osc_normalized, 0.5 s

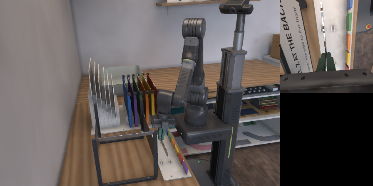R 349 240 89, 10 0 -99, -99 1 -10, 4. Base. Camera 592 1194 766, -14 -91 -40, -98 17 -5

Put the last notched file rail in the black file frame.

[-0.113, -0.053, 0.719, 0.006, 0.103, -0.233, 1.00, 0.000, 0.000, 0.000]
